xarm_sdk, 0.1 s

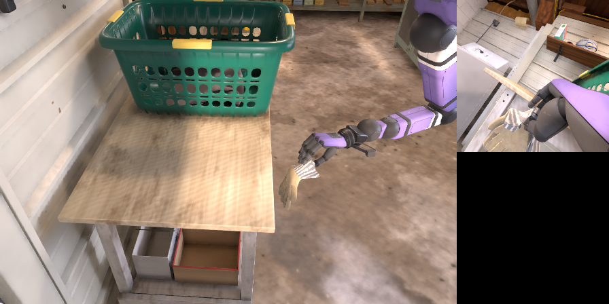R 205 290 564, 39 61 -69, 51 48 71, 17, tips 16 33 121, 21 68 123, 2 63 128, -13 61 121, -28 62 107. Base. Camera -14 1140 1283, 40 -67 -62, -86 -51 0
arm.set_servo_cartesian([205.0, 290.4, 563.7, 134.0, -7.1, 140.4])
arm.set_gripper_position(157)
arm.move_thumb(15.7, 33.2, 120.5)
arm.move_index(21.0, 68.0, 122.6)
arm.move_middle(2.0, 62.8, 128.4)
arm.move_ring(-12.7, 61.4, 120.6)
arm.move_little(-27.6, 62.3, 107.4)
base.move(0.0, 0.0, 0.0)

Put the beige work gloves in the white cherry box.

arm.set_servo_cartesian([205.0, 290.4, 542.7, 133.9, -7.1, 140.4])
arm.set_gripper_position(19)
arm.move_thumb(11.7, 51.2, 114.5)
arm.move_index(21.1, 68.0, 122.6)
arm.move_middle(5.7, 32.4, 113.2)
arm.move_ring(-13.7, 64.4, 120.6)
arm.move_little(-27.6, 62.2, 107.4)
base.move(0.0, -0.1, 0.0)
